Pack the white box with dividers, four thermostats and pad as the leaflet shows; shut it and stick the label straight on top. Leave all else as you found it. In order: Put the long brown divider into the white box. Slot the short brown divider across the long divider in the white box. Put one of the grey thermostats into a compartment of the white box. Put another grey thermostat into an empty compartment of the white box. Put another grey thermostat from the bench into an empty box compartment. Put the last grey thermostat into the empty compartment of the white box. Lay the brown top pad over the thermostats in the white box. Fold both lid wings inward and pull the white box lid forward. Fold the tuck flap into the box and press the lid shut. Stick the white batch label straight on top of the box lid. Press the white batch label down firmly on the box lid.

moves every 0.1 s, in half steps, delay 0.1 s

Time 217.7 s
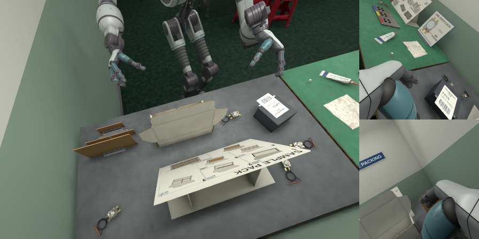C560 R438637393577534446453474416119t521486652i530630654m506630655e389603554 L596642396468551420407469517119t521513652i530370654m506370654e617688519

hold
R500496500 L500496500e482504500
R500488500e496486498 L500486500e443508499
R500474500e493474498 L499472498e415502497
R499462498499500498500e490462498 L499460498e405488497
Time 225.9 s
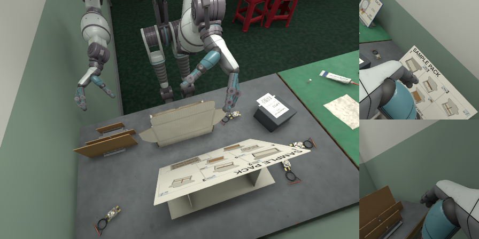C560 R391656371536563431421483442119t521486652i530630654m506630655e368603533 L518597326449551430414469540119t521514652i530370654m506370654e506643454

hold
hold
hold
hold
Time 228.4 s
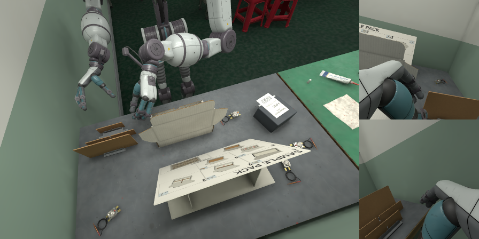C560 R391655371536563431421483442119t521486652i530630654m506630655e368603533 L445640339441570459452511587021t522463653i530423654m506422654e553641450

L454550492502520496500t500497500i500501500
L469530492502514496500t501488497i500506498m500503499
L485514497t500501501i500498501m500499501
Li500496501m500499500
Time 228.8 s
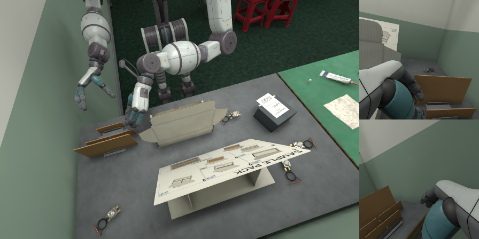C560 R391656371536563431421483442119t521486652i530630654m506630655e368603533 L436649338439572467463511592006t522454651i530430653m506425653e552640445

hold
Lm500499500
hold
L496500495
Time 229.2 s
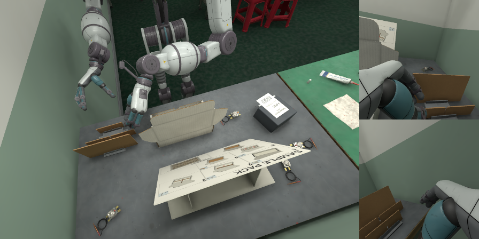C560 R391656371536563431421483442119t521486652i530630654m506630655e368603533 L436649338439572467464511592017t522461653i530423655m506423654e552640446

L489502491
L480506483
L468512475
L460520469e459498477
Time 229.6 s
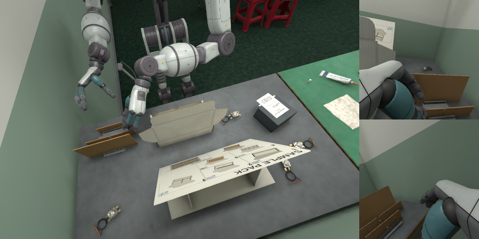C560 R391656371536563431421483442119t521486652i530630654m506630655e368603533 L432651335439572467464511593017t522461653i530423655m506423654e548640443

L457528469501498502500e458498479
L462534475e460500484
L467538483e466502495
L474536491
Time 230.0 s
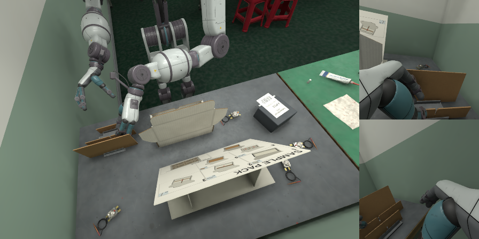C560 R391656371536563432421483442119t521486652i530630654m506630655e368603533 L424657330439572468463510592017t522461653i530423655m506423654e540640440

L479532494
L485526497
L490520498
hold
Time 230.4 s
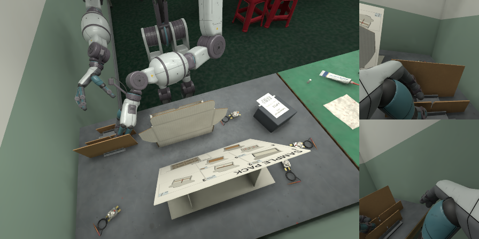C560 R391656371536563431421483442119t521486652i530630654m506630655e368603533 L421662329439572467463510592017t522461653i530423655m506423654e536640441

L497504500
hold
L500500500
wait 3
Lt500496500i500504500m500503500
Lt500494500i500505500m500504500
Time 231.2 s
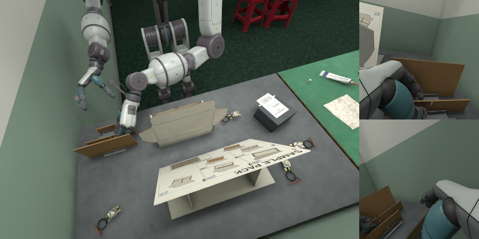C560 R391656371536563431421483442119t521486652i530630654m506630655e368603533 L421663329439572467463510592016t522460653i530424655m506424654e536641441

Li500505500m500505500
Lt500495500i500506500m500505500
Lt500495500i500505500m500505500
Lt500495500i500506500m500505500
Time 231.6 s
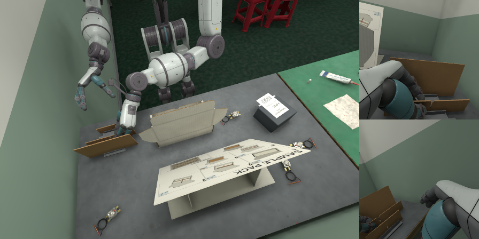C560 R391656371536563431421483442119t521486652i530630654m506630655e368603533 L421663329439572467463510592003t522454654i530431655m506430654e536641441

Lt500495500i500505500m500505500
Lt500498499i500502499m500501500
Lt500493497i500504498m500501499
Lt501488496i500506497m500502498
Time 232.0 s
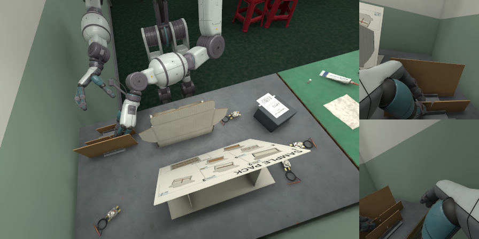C560 R391656371536563431421483442119t521486652i530630654m506630655e368603533 L421663329439572467463510592000t522453654i530433655m506431655e536641441

Lt501487496i500508497m500503498
Lm500504498
hold
Li499508497
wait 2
L500492500t501491497i500506498m500503499
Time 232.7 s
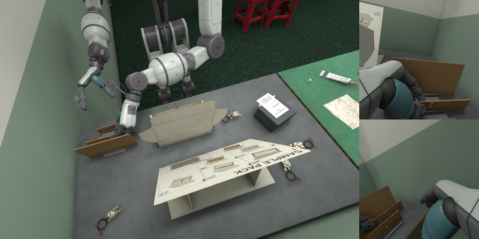C560 R391656371536563431421483442119t521486652i530630654m506630655e368603533 L421663329439572467463510592000t522451653i530433655m506431654e536641441

L500482500t501493498
L503468503i500505498e508494491
L509456508t500494498e515494490
L526446517500500497500i499504499m501502499e527496495
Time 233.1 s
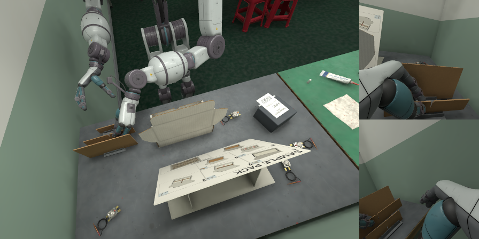C560 R391655371536563431421483442119t521486652i530630654m506630655e368603533 L421657330439572467463511592000t522452653i530433655m505432654e537640440

L542446530502500496500t500494498e541498504
L565446542502500493500t500494498e560498514
L581448551503500495500e575496522
L594452551503502495500t500495498e587494528
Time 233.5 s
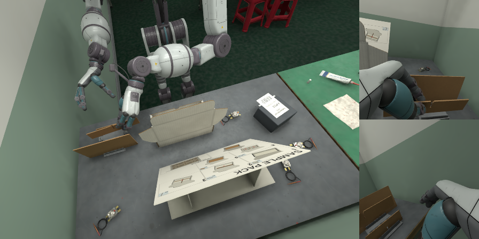C560 R391656371537563431421483442119t521486652i530630654m506630655e368603533 L433646337442574468463511592000t522452653i529433655m506432654e548639442

L602452544e593488525
L607452532503502497500e598482524
L610458524503502500500e600474524
L615464511503502503500e607466526
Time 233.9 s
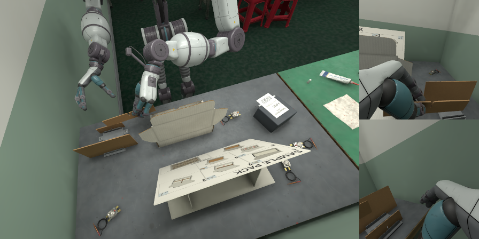C560 R391655371537563431421483442119t521486652i530630654m506630655e368603533 L454637345442576469464510593000t521453653i529433655m506432654e567636448

L619476500501502504500e611462531
L623490492501502507500e608458536
L620506489e605456544
L617526489501502504500e596454549
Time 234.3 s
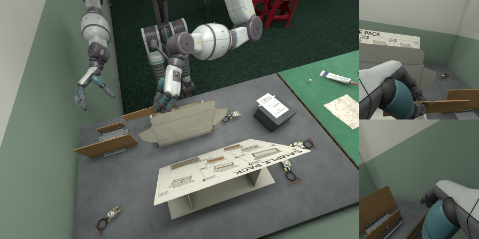C560 R391656371537563431421483442119t521486652i530630654m506630655e368603533 L477635344439574471465508593000t521453653i529433655m506432654e588628455

L610538490500502503500e587454552
L600548493500500503500e570462550
L583546495e554470544
L557536498
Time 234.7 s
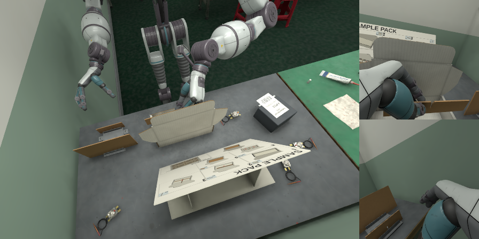C560 R391656371536563432421483442119t521486652i530630654m506630655e368603533 L497643343438573471465508593000t521453653i529433655m506432654e603620465

L537524500
hold
L506504500
hold
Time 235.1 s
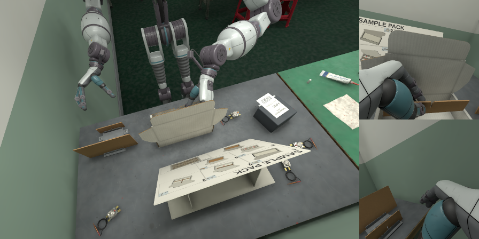C560 R391656371536563431421483442119t521486652i530630654m506630655e368603533 L502646343438572471465508593000t521453653i529433655m506432654e606619467

hold
L500508500t501495499i500503499m500501500
L500516500501500502500
L501528502503500503500
L501536502503500503500t501494499
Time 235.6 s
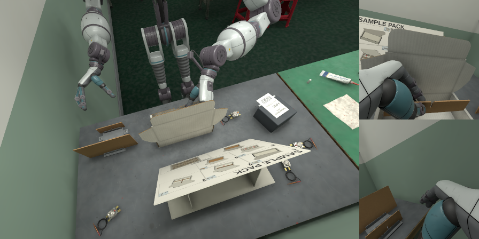C560 R391656371536563431421483442119t521486652i530630654m506630655e368603533 L502648343437572471465507593000t522453653i529433655m506432655e605619468

L501548502503500503500
L501552502e489510509
L503552500503498500500e491510508
L503544500
